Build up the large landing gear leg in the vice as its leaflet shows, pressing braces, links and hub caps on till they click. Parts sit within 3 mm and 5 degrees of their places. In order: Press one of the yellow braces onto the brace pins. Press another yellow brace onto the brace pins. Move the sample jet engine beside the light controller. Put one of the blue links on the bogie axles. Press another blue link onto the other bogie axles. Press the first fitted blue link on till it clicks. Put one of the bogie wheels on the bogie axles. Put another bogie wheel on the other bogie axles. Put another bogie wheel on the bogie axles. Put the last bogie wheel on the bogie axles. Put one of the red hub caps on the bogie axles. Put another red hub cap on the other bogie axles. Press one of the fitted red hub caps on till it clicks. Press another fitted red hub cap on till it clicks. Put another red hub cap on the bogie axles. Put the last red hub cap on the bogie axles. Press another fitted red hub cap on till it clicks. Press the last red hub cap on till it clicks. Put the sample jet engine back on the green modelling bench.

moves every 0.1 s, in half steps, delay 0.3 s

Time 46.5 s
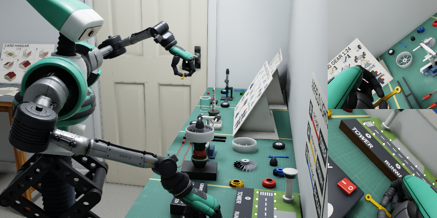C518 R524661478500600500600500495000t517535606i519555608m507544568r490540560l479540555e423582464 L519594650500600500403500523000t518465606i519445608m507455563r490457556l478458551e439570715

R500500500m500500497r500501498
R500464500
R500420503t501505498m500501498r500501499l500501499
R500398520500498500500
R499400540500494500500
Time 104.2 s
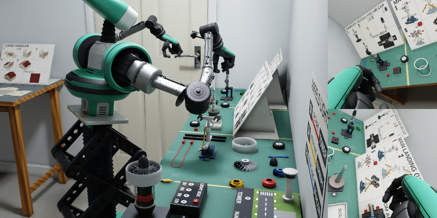C518 R561595674499600499573501568010t517530606i517565608m506543574r490540566l478539560e528601592 L508595770500600500403500476010t517471606i518435608m506457574r490460566l478461560e410578791

hold
hold
hold
R511502476500516500500t500499500
R523506452500532500500e486484456
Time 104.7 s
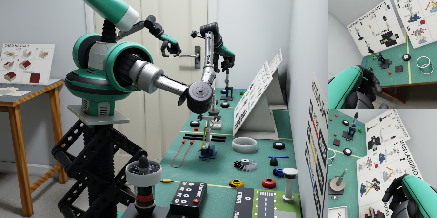C518 R561595675500600499572501569010t517530606i517565608m506543574r490540566l478539560e531601595 L507594771500600500403500475010t517471606i518435608m506457574r490460566l478461560e409578791

R526508441500538500500e480472444
R526508441498538499500e480476451
R527506443498538499500
R528508445500538500500
R528506445500538500500
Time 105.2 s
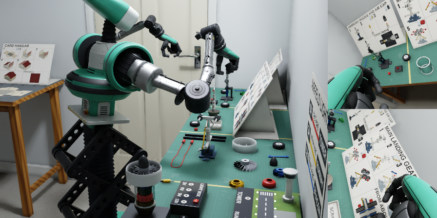C518 R565596665499600500586501552011t517529606i517565608m506543574r490540566l478539560e528598588 L507594771500600500403500475010t517471606i518435608m506457574r490460566l478461560e409578791

R527508443498538499500
R527508443498538499500
R527506443498538499500
R527508443498538499500
R526508444500538500500
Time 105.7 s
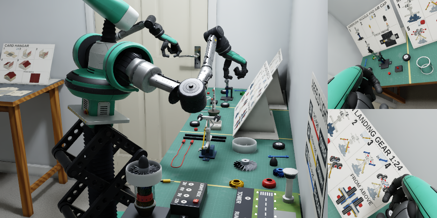C518 R573598650500600500598500518011t517529606i517565608m506543574r490540566l478539560e523595578 L507594771500600500403500475010t517471606i518435608m506457574r490460566l478461560e409578791

R526508444499538502500
R529506444497538500500
R529508444498538499500
R526508444498536499500
R526508444498536499500
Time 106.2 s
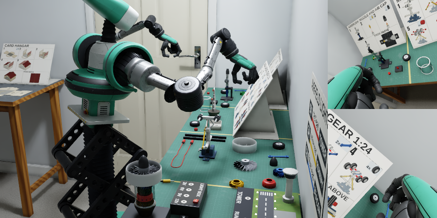C518 R580600635499600500599501483011t517529606i517565608m506543574r490540566l478539560e519592573 L507594771500600500403500475010t517471606i518435608m506457574r490460566l478461560e409578791

R527506443498538499500
R527508443500538500500
R526508444500538500500
R526508444498538499500
R526506444498538499500
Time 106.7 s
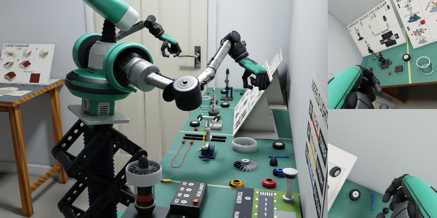C518 R588603620500600500587500450011t517529606i517565608m506543574r490540566l478539560e518591571 L507594771500600500403500475010t517471606i518435608m506457574r490460566l478461560e409578791

R527508443498538499500e510500510
R529510444497538500500e508492506
R526516444498538499500e506486502
R526524444498538499500e506492505
R525548446498534499500
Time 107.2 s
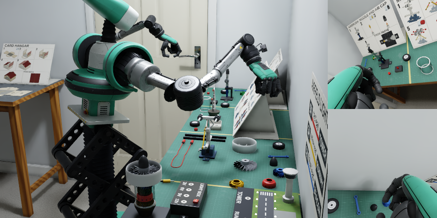C518 R595605604500600500564500423011t517529606i517565608m506543574r490540566l478539560e519591573 L507594771500600500403500475010t517471606i518435608m506457574r490460566l478461560e409578791

R521570453500530500500
R512592471500520500500
R504604488
R501608496498502499500
R500600497
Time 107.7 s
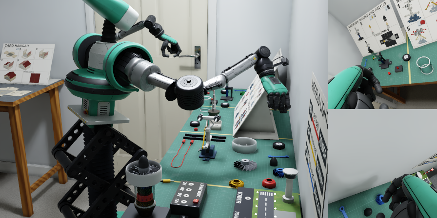C518 R602618591499600500537500407011t517529606i517565608m506543574r490540566l478539560e520591574 L507594771500600500403500475010t517471606i518435608m506457574r490460566l478461560e409578791

R498562499
R497522500
R499500502
hold
hold
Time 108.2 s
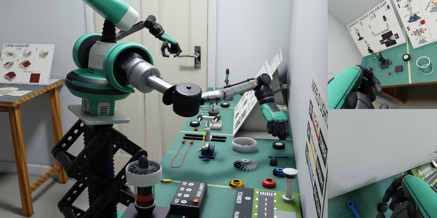C518 R602641590500600499535499406011t517529606i517565608m506543574r490540566l478539560e518597573 L507594771500600500403500475010t517471606i518435608m506457574r490460566l478461560e409578791

hold
hold
R502498501
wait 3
R509538507
R517574514e511528524
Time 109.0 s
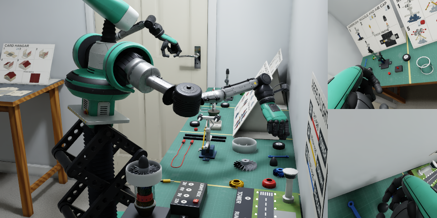C518 R602640590500600499535499406011t517529606i517565608m506543574r490540566l478539560e518597573 L507594771500600500403500475010t517471606i518435608m506457574r490460566l478461560e409578791

R516582512
R509564505
R502546501
R500532500
R500518500
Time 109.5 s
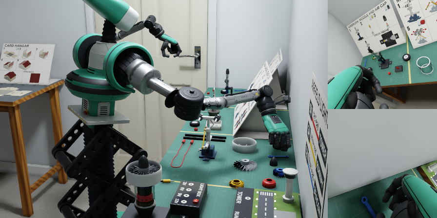C518 R605654593499600499535500406011t517529606i517565608m506543574r490540566l478539560e520602577 L507594771500600500403500475010t517471606i518435608m506457574r490460566l478461560e409578791

hold
hold
hold
hold
R500502500
R500506500
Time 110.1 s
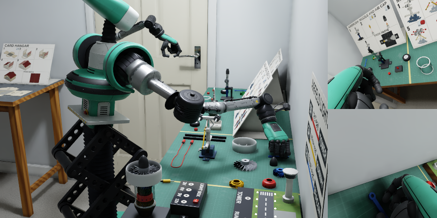C518 R605660593500600499535499406011t517529606i517565608m506543574r490540566l478539560e519605579 L507594771500600500403500475010t517471606i518435608m506457574r490460566l478461560e409578791

R500508500
R500508500
R500500500
R500498503
hold
R500500500i500501500
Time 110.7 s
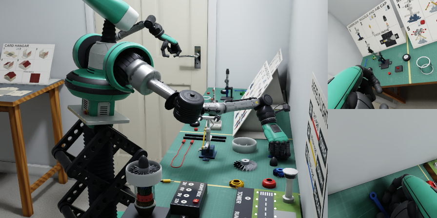C518 R606661592500600499535499406011t517529606i518564607m506543574r490540566l478539560e519605579 L507594771500600500403500475010t517471606i518435608m506457574r490460566l478461560e409578791

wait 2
Rt500501500i500499500
R502500501t500505500i500495500
hold
Ri500495500
Ri500495500
Rt500501500i500495500
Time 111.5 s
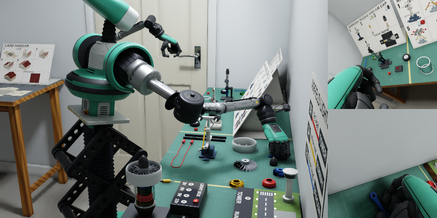C518 R606661593500600499535499406007t517531606i518563608m506543574r490540566l478539560e520605579 L507594771500600500403500475010t517471606i518435608m506457574r490460566l478461560e409578791

Rt500502500i500495500
Rt500503500i500495500
Rt501503500i501495500
Rt500500499i500499499
R500504500t501503497i501497497m500500498r500500498l501500498
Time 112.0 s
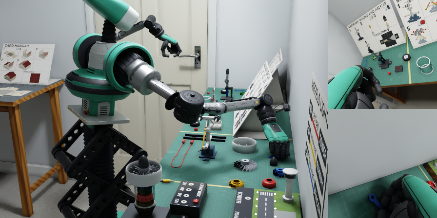C518 R606661593500600499535499406000t517535606i518556608m506543574r490540566l478539560e520605580 L507594771500600500403500475010t517471606i518435608m506457574r490460566l478461560e409578791

Rt501504497i501496497m500500497r500500497
Rt501505498m500500497r500500497l501500497
Rm500500497r500500497
R500502500m500500497r500500497l501500497
Rm500500497r500500497
